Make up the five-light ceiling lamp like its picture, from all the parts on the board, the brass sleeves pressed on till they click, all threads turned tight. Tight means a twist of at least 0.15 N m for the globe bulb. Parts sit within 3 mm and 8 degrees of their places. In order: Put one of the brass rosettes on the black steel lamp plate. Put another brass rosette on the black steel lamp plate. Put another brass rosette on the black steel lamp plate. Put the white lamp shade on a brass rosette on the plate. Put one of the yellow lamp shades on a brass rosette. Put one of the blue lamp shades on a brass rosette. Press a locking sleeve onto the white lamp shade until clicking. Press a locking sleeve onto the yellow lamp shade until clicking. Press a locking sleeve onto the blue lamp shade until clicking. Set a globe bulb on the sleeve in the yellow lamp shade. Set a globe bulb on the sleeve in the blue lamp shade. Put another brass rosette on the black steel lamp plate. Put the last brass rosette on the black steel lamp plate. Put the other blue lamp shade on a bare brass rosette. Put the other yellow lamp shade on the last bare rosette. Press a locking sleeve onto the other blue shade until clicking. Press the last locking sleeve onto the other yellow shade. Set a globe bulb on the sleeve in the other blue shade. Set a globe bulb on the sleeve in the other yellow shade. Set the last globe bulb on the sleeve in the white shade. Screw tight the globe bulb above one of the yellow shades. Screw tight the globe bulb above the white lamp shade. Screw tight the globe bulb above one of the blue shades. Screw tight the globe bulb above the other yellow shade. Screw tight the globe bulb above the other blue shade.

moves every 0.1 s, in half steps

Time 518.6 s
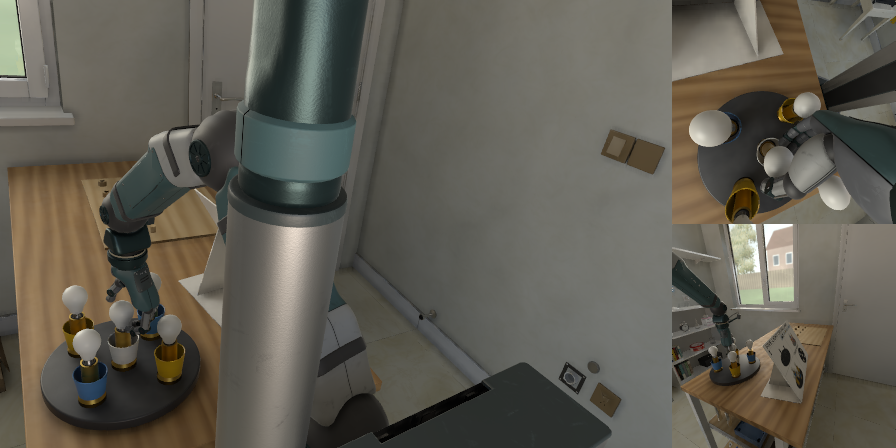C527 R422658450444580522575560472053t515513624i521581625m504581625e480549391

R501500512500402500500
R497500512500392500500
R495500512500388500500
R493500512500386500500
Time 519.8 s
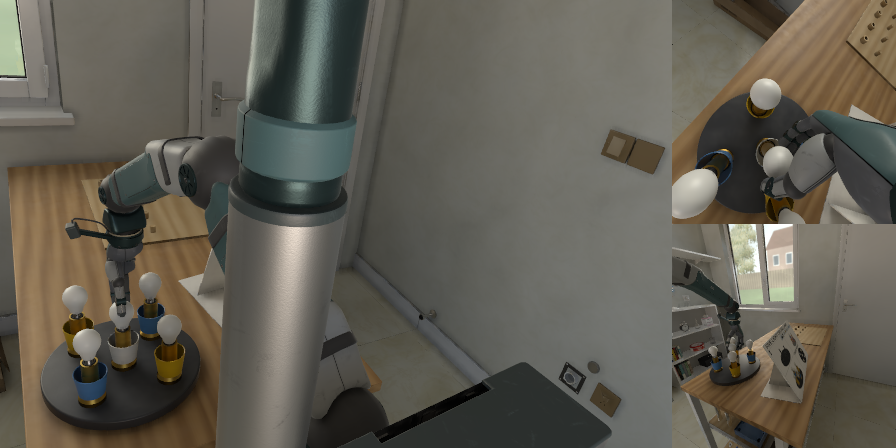C527 R420658451530580447461560569053t515513624i521581625m504581625e474561401

R493500490500388500500
R495498490500388500500
R497500488500388500500
R499500488500388500500
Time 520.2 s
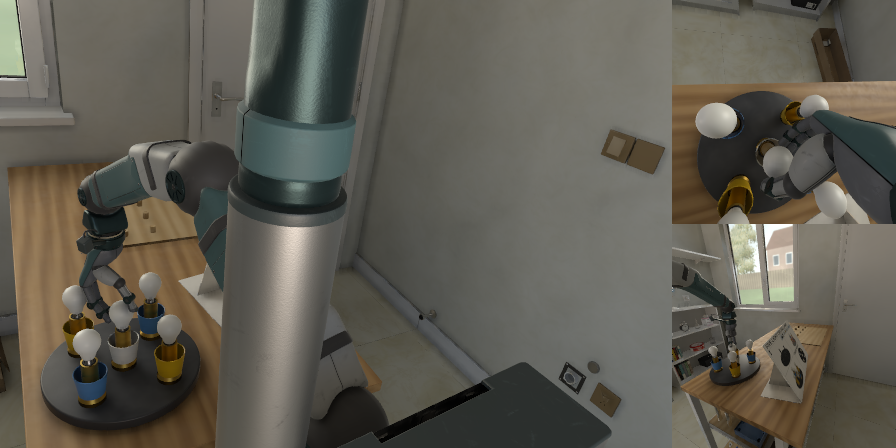C527 R420658450559580487422560517053t515513624i521581625m504581625e471562399

R503500488500388500500
R505498488500388500500
R507500488500386500500
R509500490500386500500
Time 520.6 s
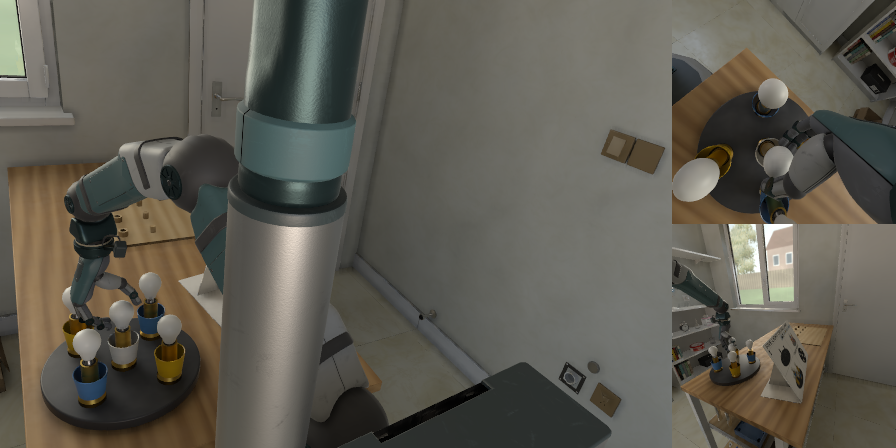C527 R420658449549580535435560454053t515513624i521581625m504581625e471559395

R510500495500388500500
R512500497500388498500
R512500499500388498500
R512500499500388500500
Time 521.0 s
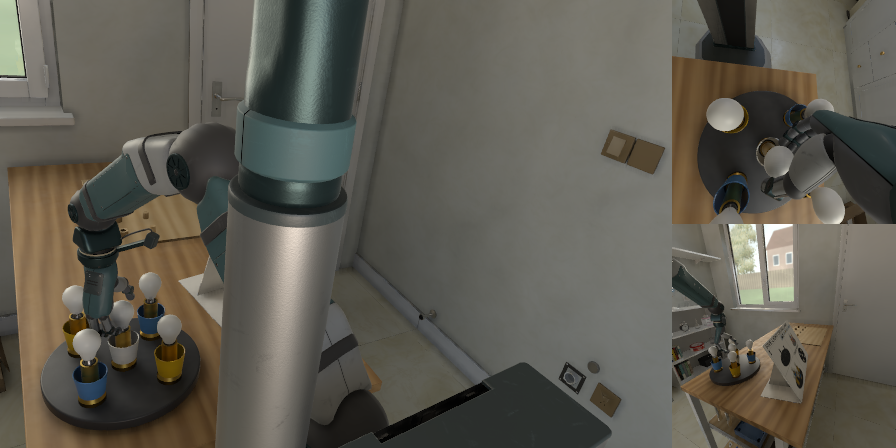C527 R421658449507580560491560421053t515513624i521581625m504581625e474554391

R512498503500396500500
R510498505500408500500
R508500504498432498500
R504500502498456498500
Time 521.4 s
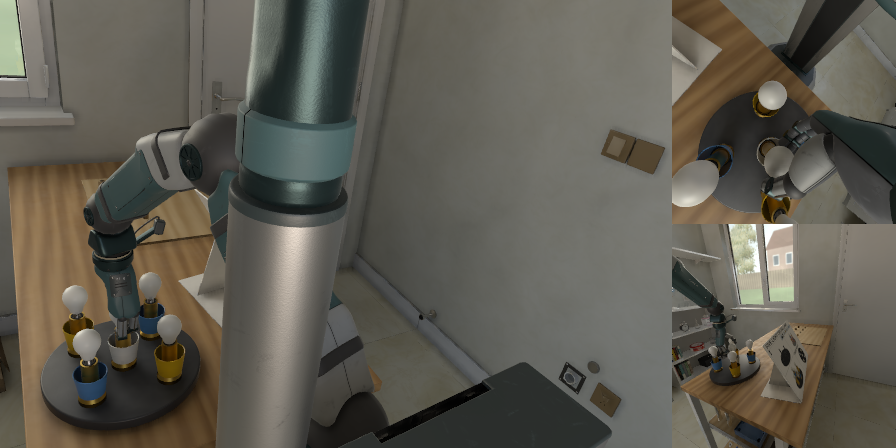C527 R422658450468580551542560432053t515513624i521581625m504581625e478550390

R502500500500478500500
R500500500
hold
hold
Rt500505500i500495500m500495500
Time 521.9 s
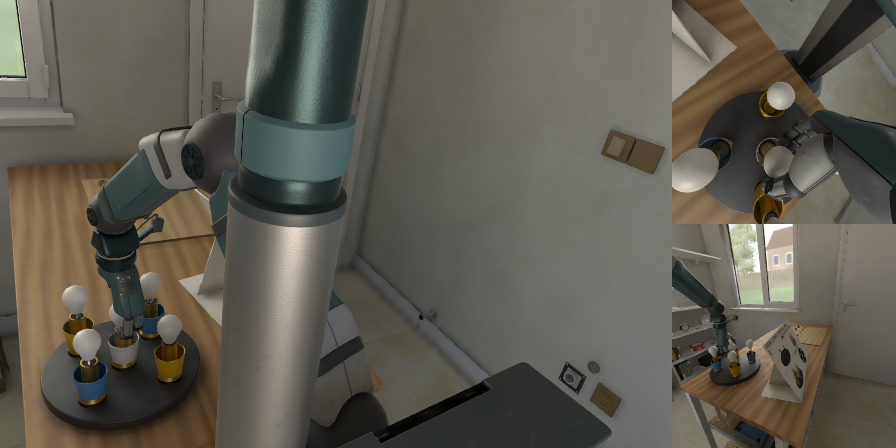C527 R422658450464580548548560436053t515513624i521581625m504581625e478550390

hold
Rt500505500i500495500m500495500
Rt500504500i500495500m500495500
Rt500504500i500495500m500495500
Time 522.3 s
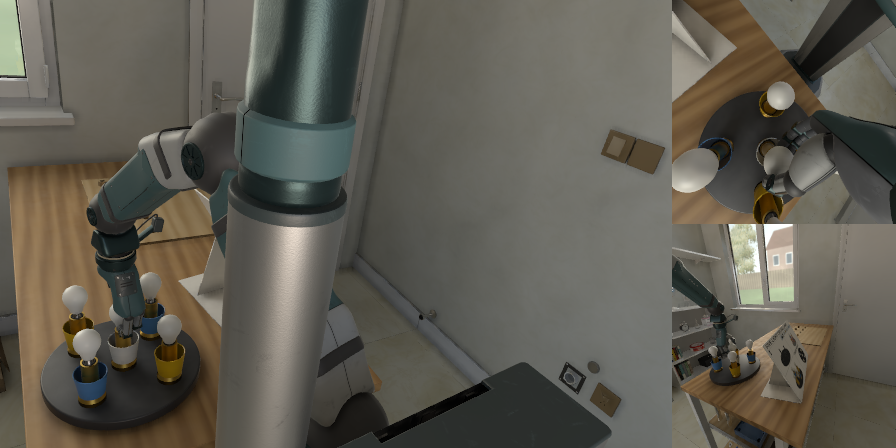C527 R422658450464580548548560436042t515518625i521575626m504575625e478550390

Rt500499500i500499500m500495500
Rt500502500i500498500m500499500
Rt500508499i499495499m500498499
Rt501513498i499492499m501497499
Rt501510498i499494499
R500500500500508500500t501510498i500492499m500496499
R498500498500520500500m500495499
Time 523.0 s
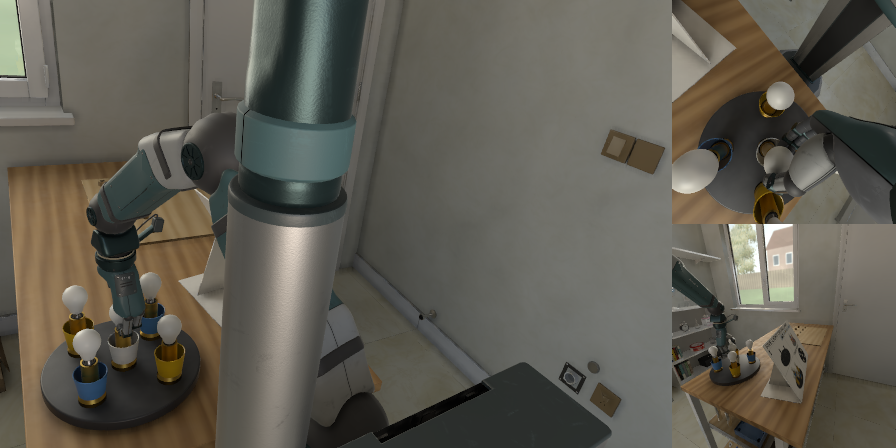C527 R422658450465580549547560435039t515519624i521573626m504573626e478550390

R496500498500542500500t501511498
R492502496500570500500t501513498i499491498
R490502497502592500500t501514498
R488502499502604500500i499491498
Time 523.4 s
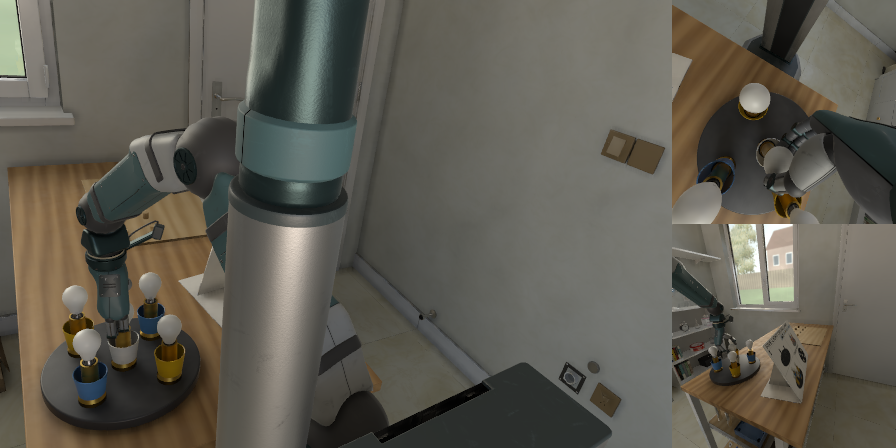C527 R421658449491580559513560421038t515519624i521572626m504572625e475552391

R486502501502610500500
R488502503502612500500t502514497m500495498
R488502507502612500500
R489502509502612500500
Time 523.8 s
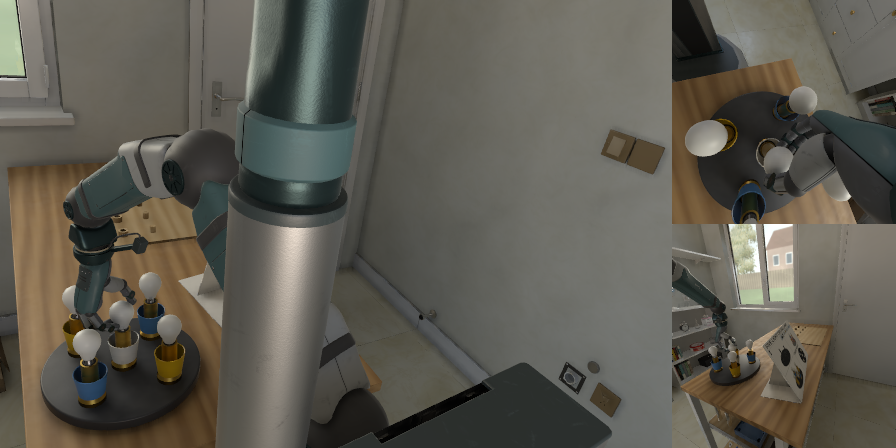C527 R421658449538580547451560437038t515519624i521572625m504572625e471558394

R491502512502612500500
R493502514502614500500
R497500514502614500500
R499500514502612500500
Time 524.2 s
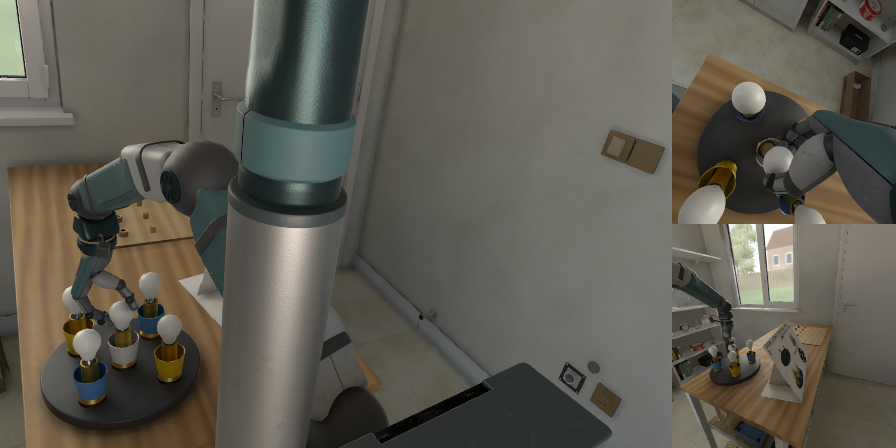C527 R420659450560580503420560495038t516519624i521572625m504572625e470562398

R503502514500612500500
R505502512500612500500
R507502512500614500500
R509500511500614500500
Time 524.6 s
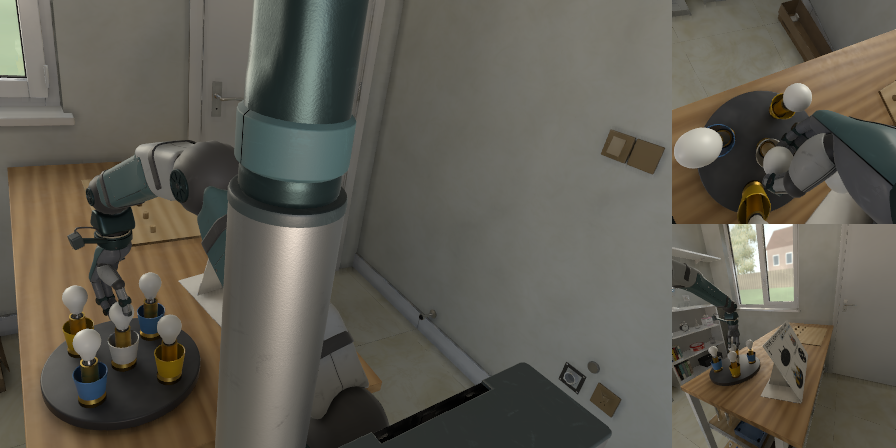C527 R420659450543580458443560556038t516519624i521572625m504571625e472563401

R512500507500612500500
R512502505500612500500
R514500503500612500500
R514502501500614500500
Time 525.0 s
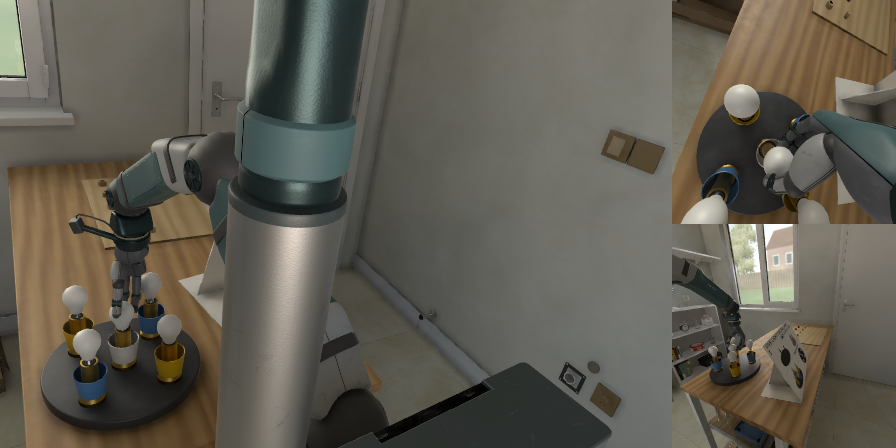C527 R421659451497580440503560580038t515519624i521572625m504571625e477558400

R512502497500614500500
R512502495498612500500
R510502493498612500500
R509500490498614500500
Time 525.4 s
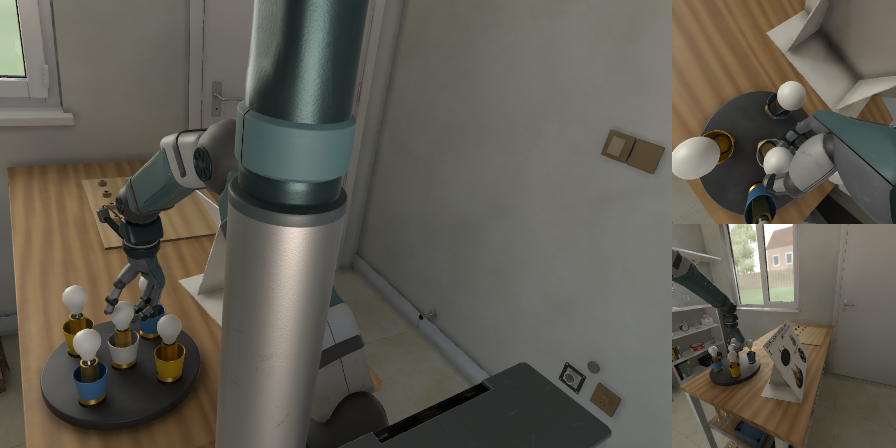C527 R421659451453580462561560551038t515518624i521572625m504571625e480553397

R507500488498612500500
R505502488498612500500
R501502488498610500500
R499500490500600500500t501515498m500497500
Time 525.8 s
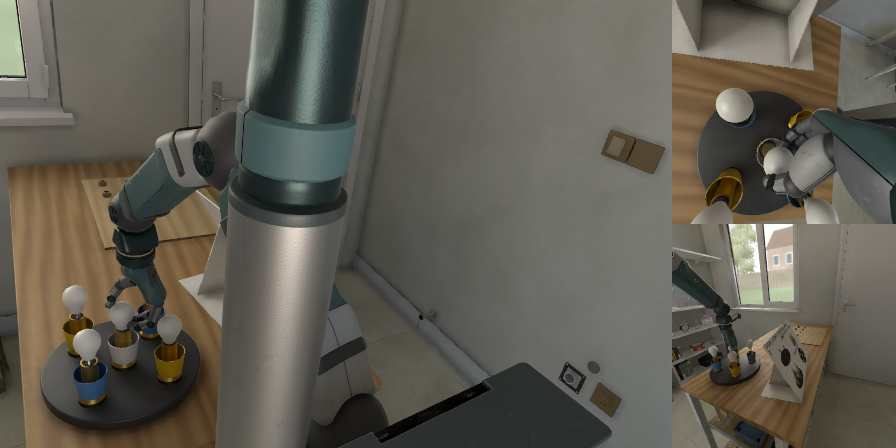C527 R422659450440580509579560489038t515519624i521572625m504572625e481550393

R498500492500582500500
R498502494500556500500
R498502498500530500500
R498502500500512500500
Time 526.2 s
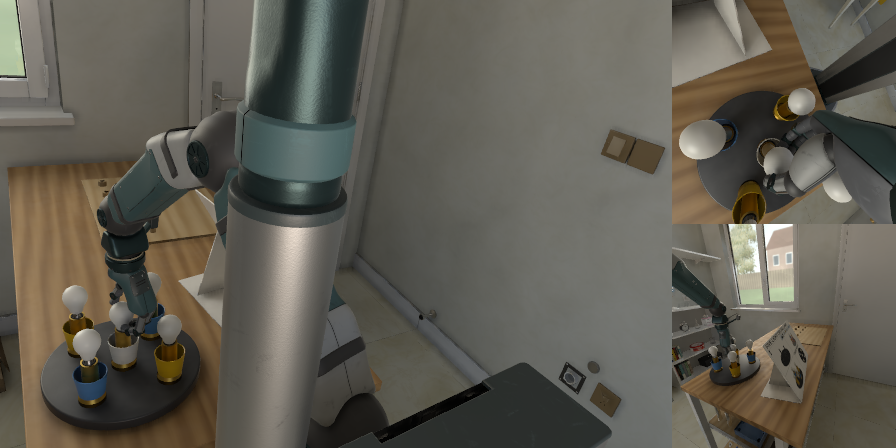C527 R422659450450580533567560456038t514519624i521572625m503572625e479550391

hold
R500502500500500500500
hold
Rt501508499i500496499m500498499
Rt500501500i500501500m500500501
Rt500498500i500502500m500502500
Rt500496500i500504500m500505500
Rt500494500i500508500m500509500
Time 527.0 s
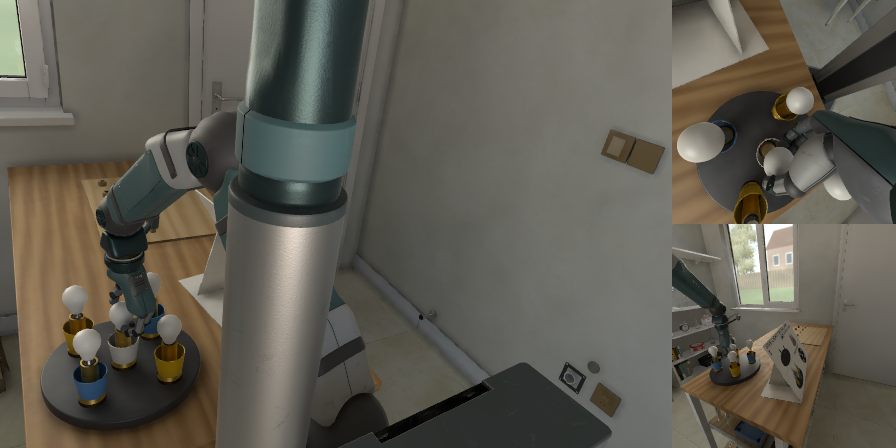C527 R422659450450580534566560455043t514516625i521574625m503574625e479550391

Rt501495500m500507500
R500498500t501498500i500504500m501504500
Rt501501500
R500498502500492500500
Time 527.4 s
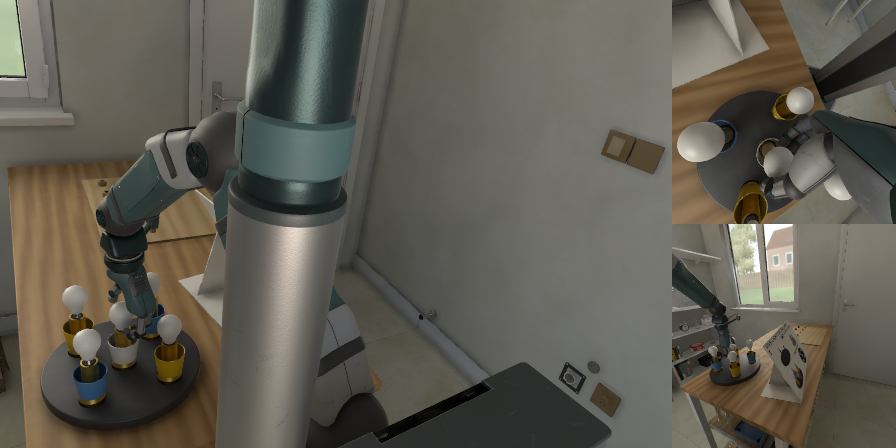C527 R422659450450580534566560455053t515512625i521581625m504581625e479550391

R500498502500480500500t500501500
R502500504500456500500
R504500508500428500500
R503500512500406500500
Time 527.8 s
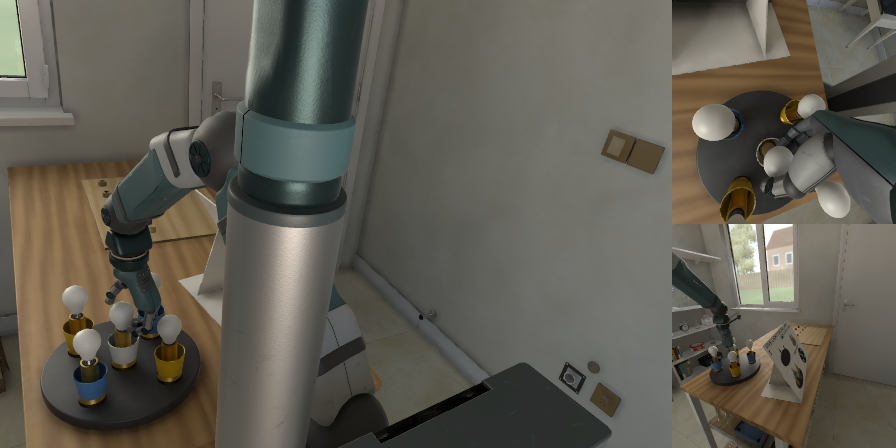C527 R422659450442580516577560478053t515513625i521581625m504581625e480550392

R499500512500394500500
R495500512500388500500
R495498512500386500500
R493498510500390500500
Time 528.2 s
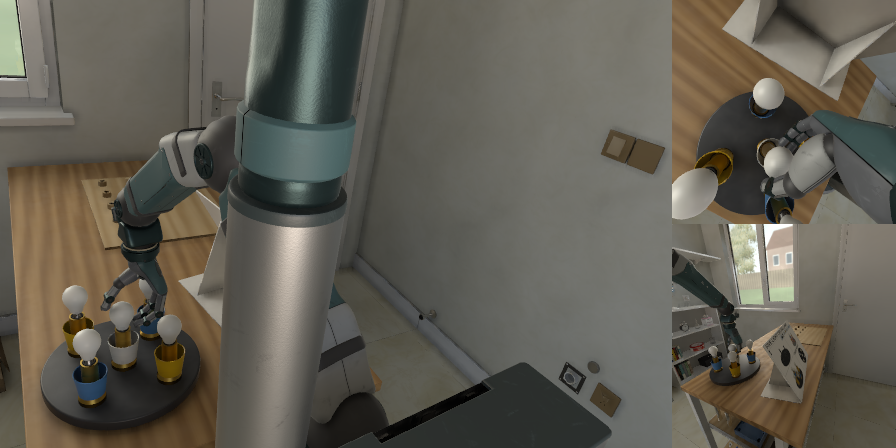C527 R421659451449580469569560541053t515513625i521581625m504581625e480552396

R492500508500398500500
R492500506500416500500
R494500504500442502500
R498500500502468502500
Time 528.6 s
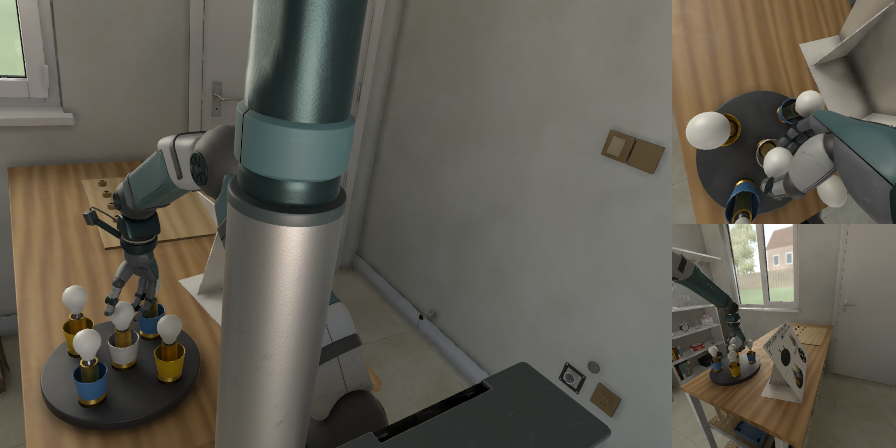C527 R421659451476580445532560573053t515513625i521581625m504581625e478556399

hold
R500498500500498500500
R500500500
hold
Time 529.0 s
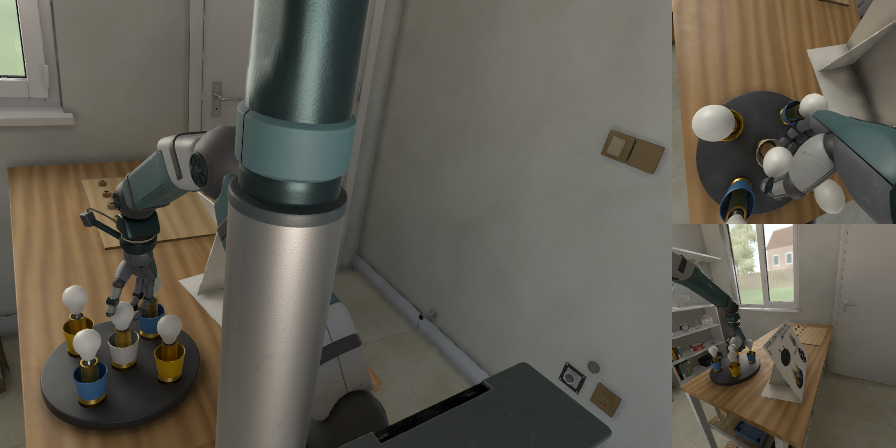C527 R421659451479580444528560575053t515513625i521581625m504581625e478556399

Rt500505500i500495500m500495500
hold
Rt500505500i500495500m500495500
Rt500505500i500495500m500495500
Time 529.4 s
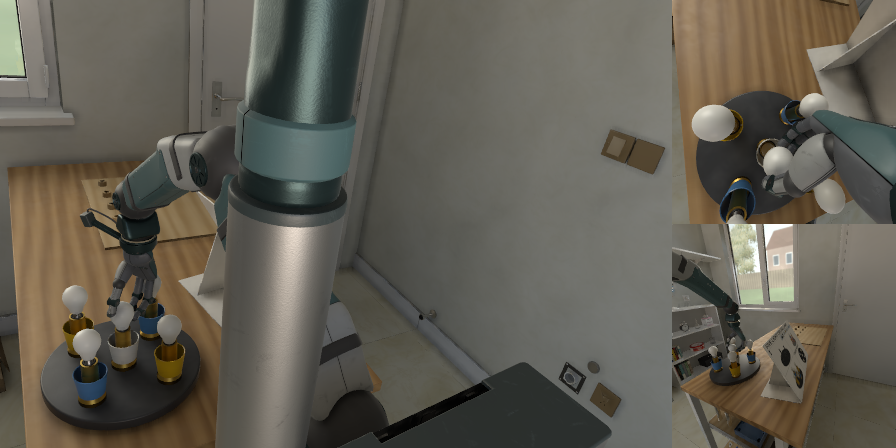C527 R421659451479580444528560575044t515517625i521576625m504576625e478556399

Rt500499500i500495500m500495500
Ri500495500m500495500
Rt500502500i500499500m500499500
Rt501512498i499496499m500498499
Rt501520496i499491498m500496498
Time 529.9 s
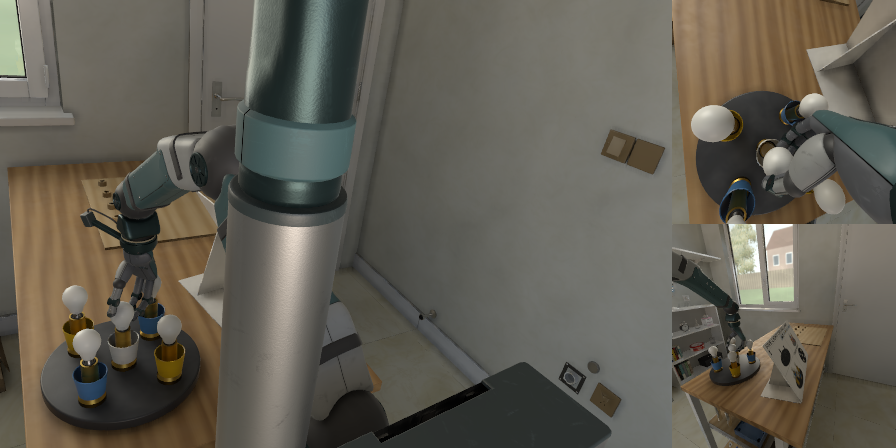C527 R421659451479580444528560575041t515516625i521573626m504572626e478556399

Rt502523495i499487497m500494498
R502500500500508500500m500493498
R504500500500520500500t502522495i500486497m500492498
R506500498500544500500
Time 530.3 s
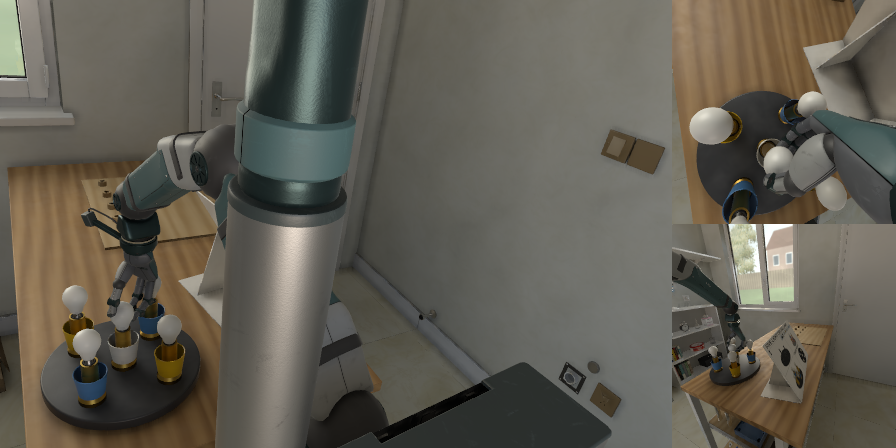C527 R421659451475580445533560573038t515519624i521572625m504572625e479556399

R508502496500572500500
R508502494498594500500
R508502492498606500500
R507502490498612500500
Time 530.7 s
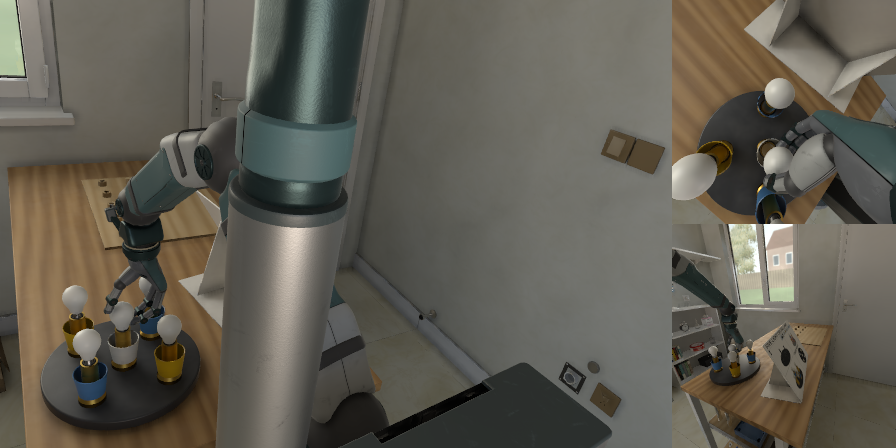C527 R422659451447580471570560539038t514519624i522571625m504572625e481552396

R505500488500614500500
R503502488498610500500
R501502488498604500500t508522495
R499502488498586498500
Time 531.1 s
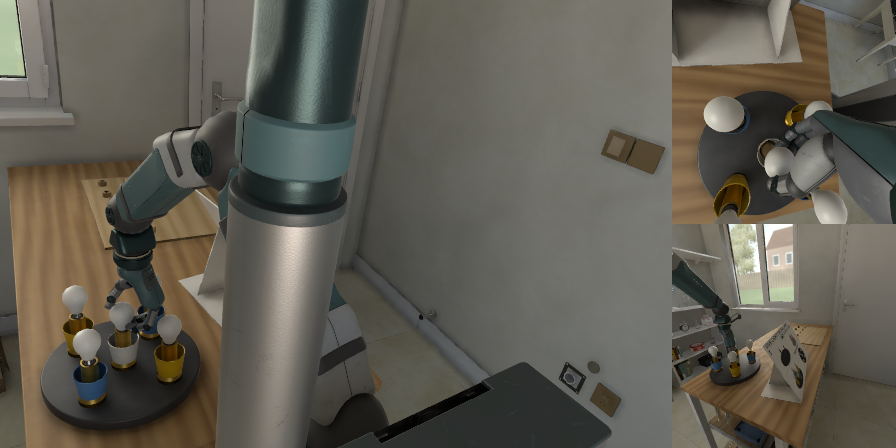C527 R422659450442580518576561476037t509519624i523570625m504573625e480550392

R498500492498560500500t512522495i497488497
R498500498500534500500
Rt515522495
R502502504500504500500
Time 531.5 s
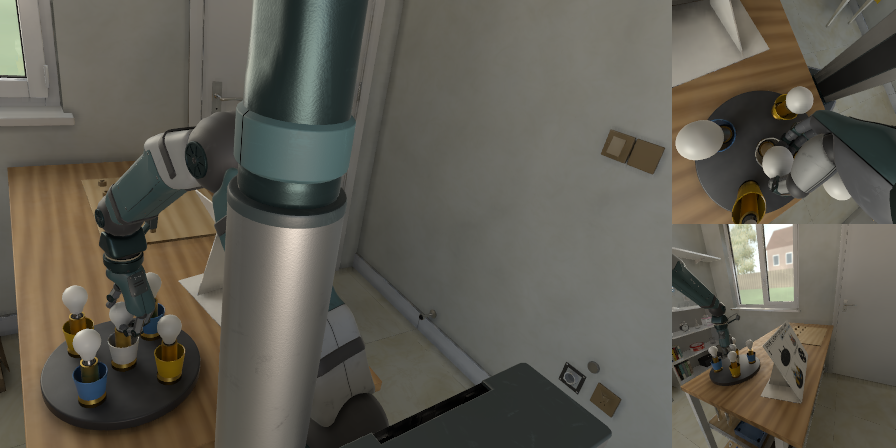C527 R422659449450580533567560456036t507520624i523571625m504570625e479550391

Rt517522495m500495498
hold
Rt509511499i499493499m500497500
R502500504t499500500i500499500m500500501
Rt500498500i500502500m500502500
Rt500496500i500504500m500504500
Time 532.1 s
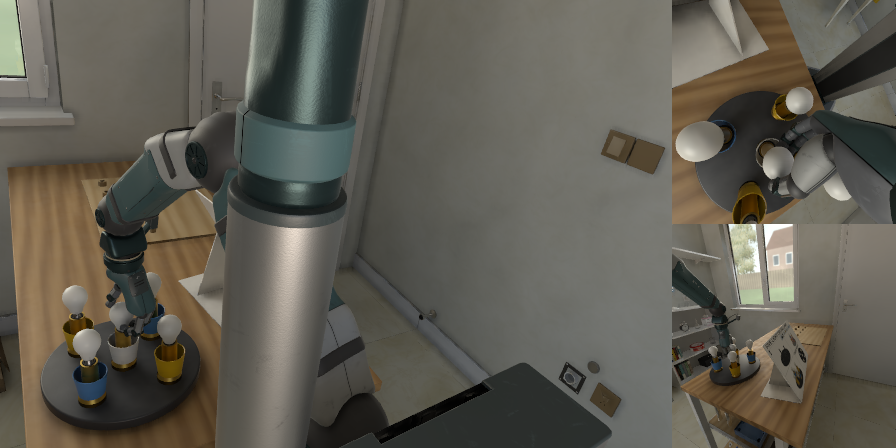C527 R422659450451580533566560455039t506518624i523572625m503571625e479550391

R500500502t504491500i500511500m500511500
Rt507491500i499510500m501512500
Rt507495501i499506500m501508500
Rt505500501m500502500
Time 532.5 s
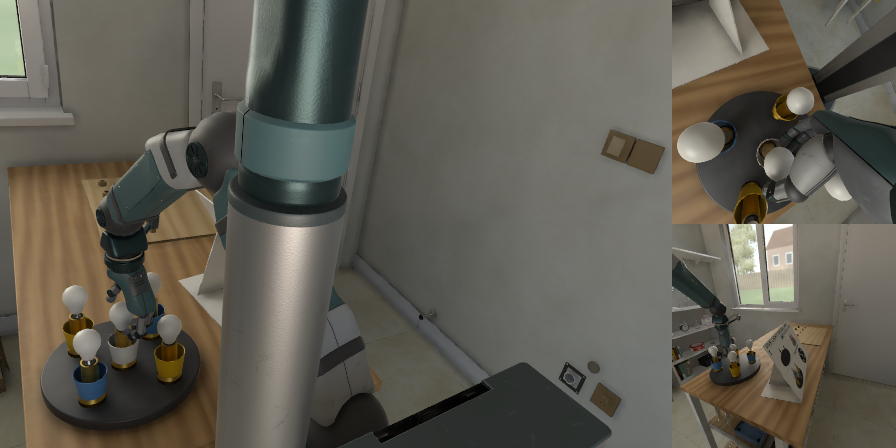C527 R422659450450580534566560455058t512509624i522582625m504583625e479550391

hold
Rt501502500m500499500
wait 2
R502494498
R506482496
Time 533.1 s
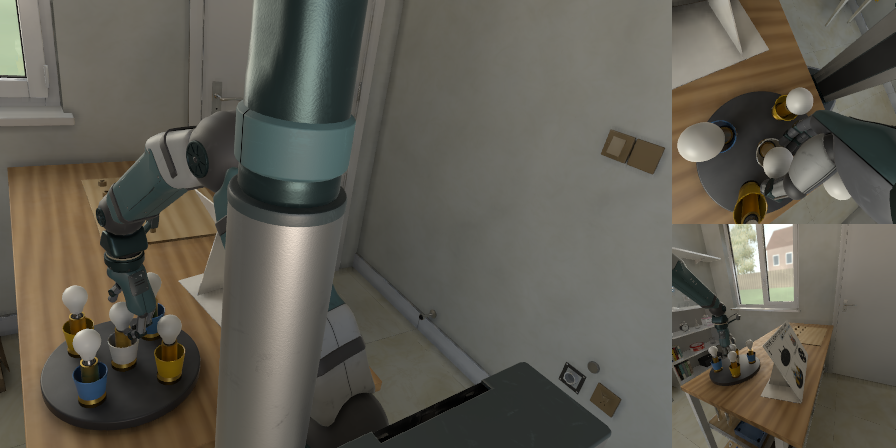C527 R422658450450580534566560455056t514512624i522582625m504582625e479550391

R508464494
R504442496
R502436502500484500500
R502446508500456500500
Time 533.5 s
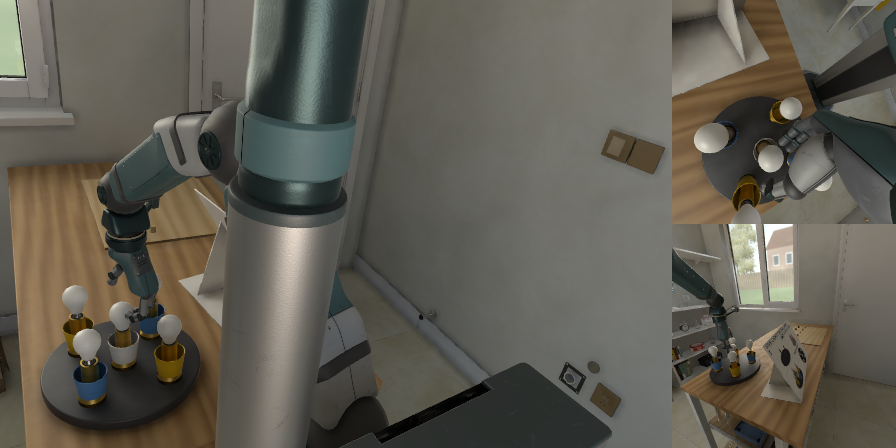C527 R423647449447580529570560461056t514512624i522582625m504582625e483545387

R503464514500426500500
R503478520500402500500
R503488526500390500500
R503494528500386500500
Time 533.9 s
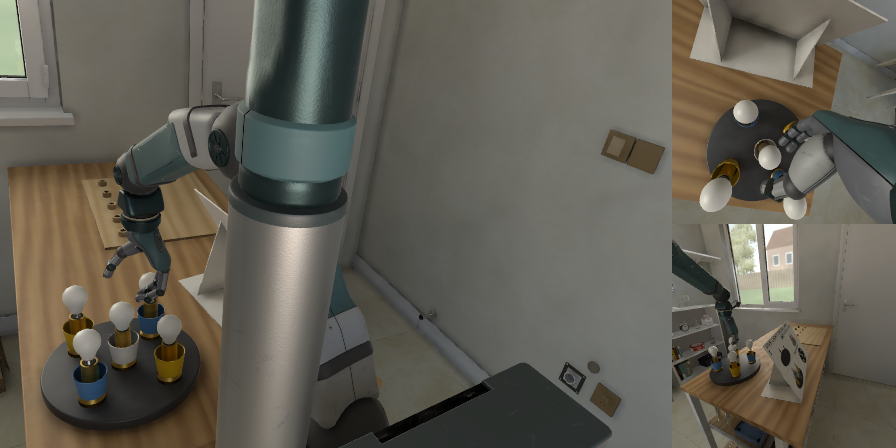C527 R423642452441580486578560518056t515512624i522582625m504582625e486545389

R499496528500386500500
R499498526500386500500
R497498524500384500500
R495498522500386502500
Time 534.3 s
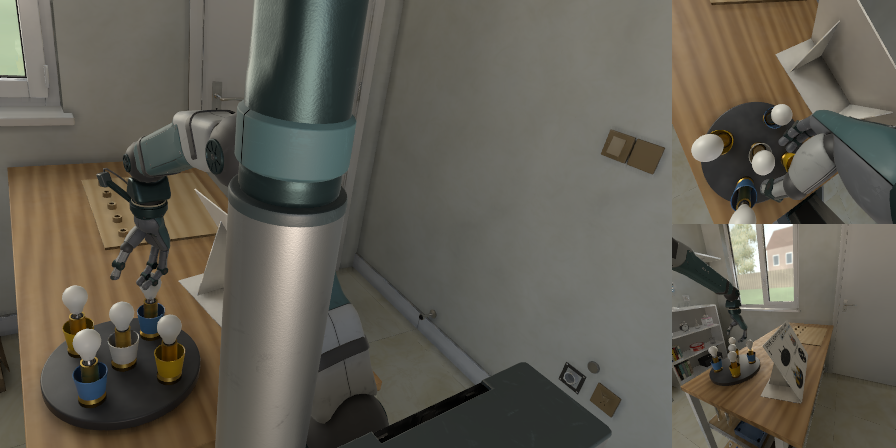C527 R424642456472580447538560570056t515512624i522582625m504582625e484551396

R495498520500386502500
R495500518500386502500
R493500516500384500500
R493498512500386500500
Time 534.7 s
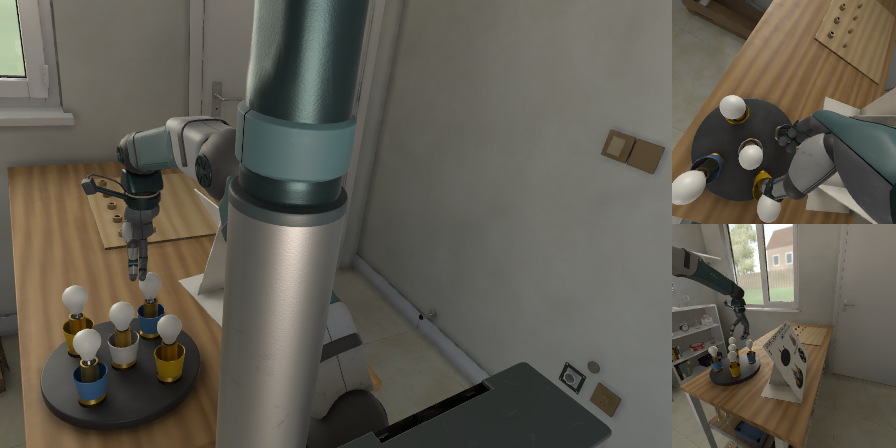C527 R424642460521580443472561575056t515512624i522582625m504582625e479558402

R495498510500386500500
R498498508500386502500
R500498508500384500500
R502498506500386500500
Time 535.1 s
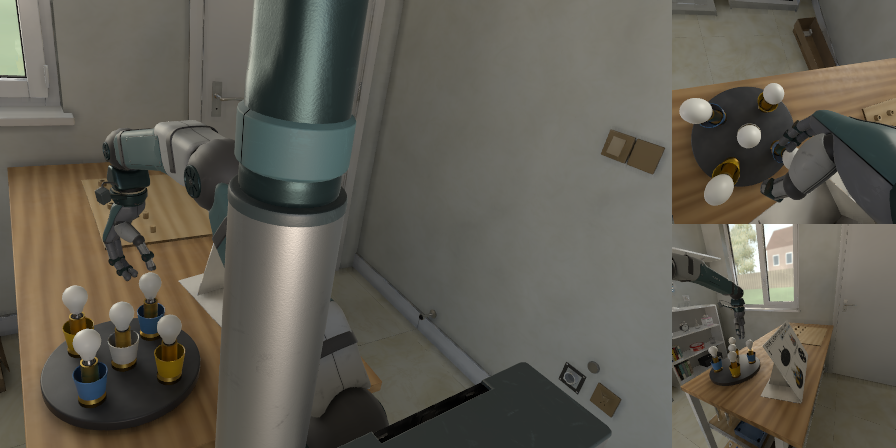C527 R425641463556580478426560528056t515512624i522582625m504582625e476562404

R502498504500386500500
R504496504500386500500
R508494506500386500500
R510496507500384500500
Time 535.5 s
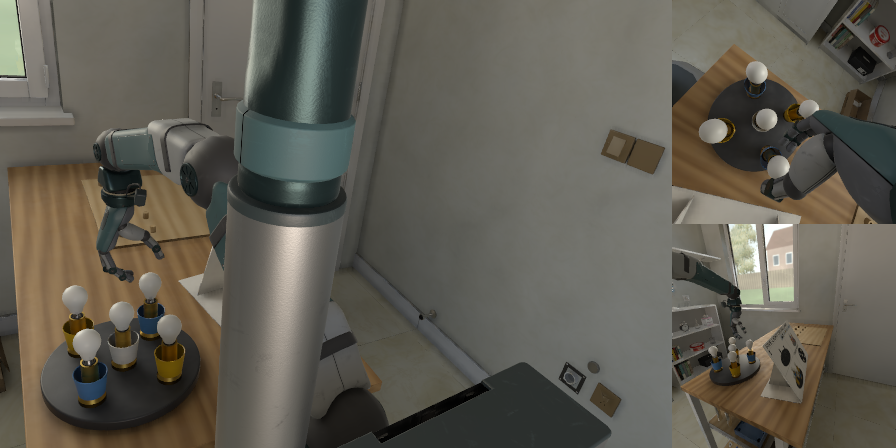C527 R426640466553580528429560463056t515512624i522582625m504582625e475561401

R512496507500384500500
R512494509500386500500
R513494513500386500500
R515494515500386500500
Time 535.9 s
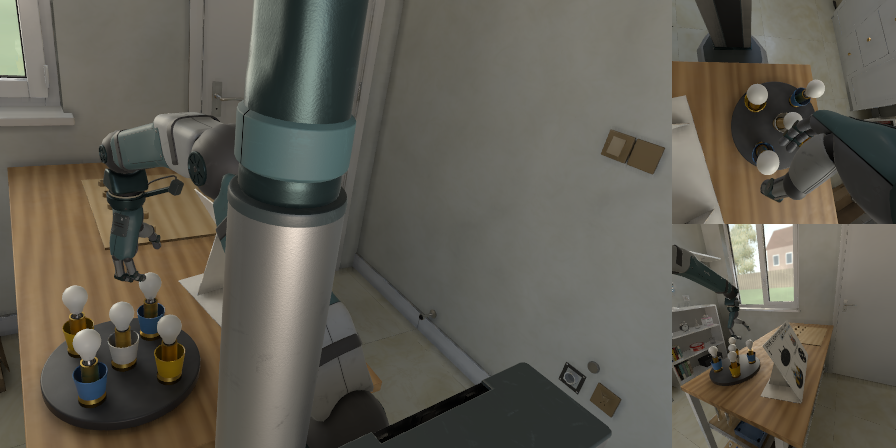C527 R427639469514580559481560423056t515512624i522582625m504582625e478556398

R513494515500390500500
R513496517498396500500
R509502514498418500500
R505508510500450500500
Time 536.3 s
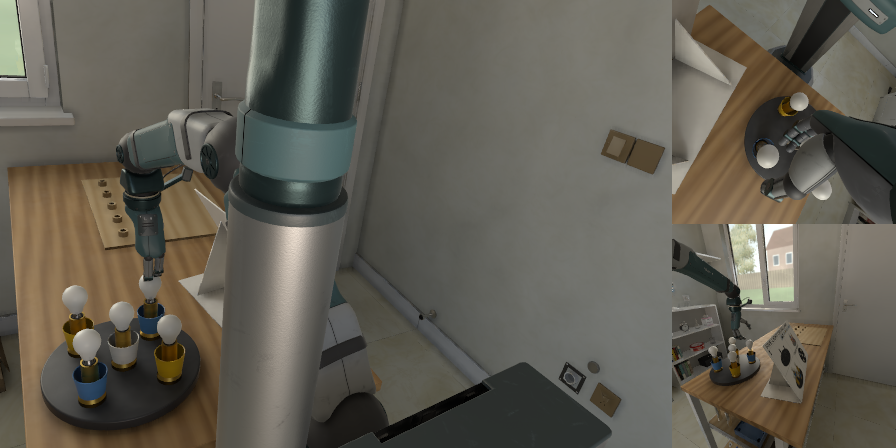C527 R428639472474580554534560428056t515512624i522582625m504582625e482553398

R502508506500476500500
hold
R500500500500498500500
R500500500
hold
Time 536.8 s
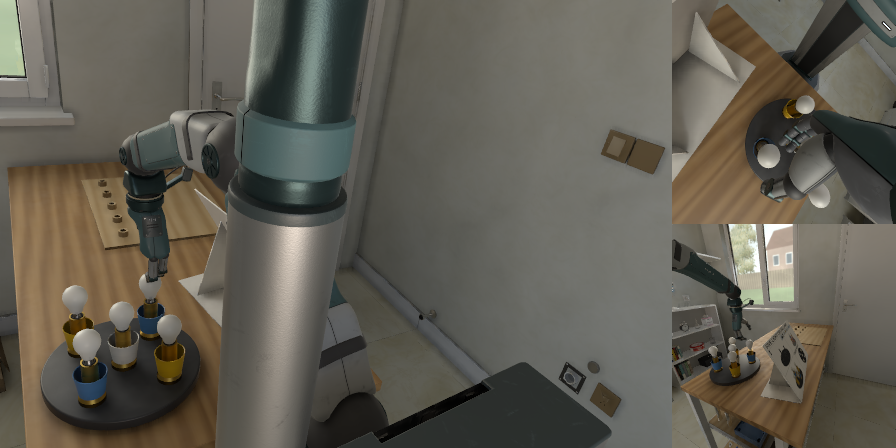C527 R428640473471580552539560430056t515512624i522582625m504582625e482553398

R500506500t501503500i499498500m500499500
R498514500t501509500i499494500m500497500
R498528500t501504500i500497500m500498500
R500544498t500499500i500501500
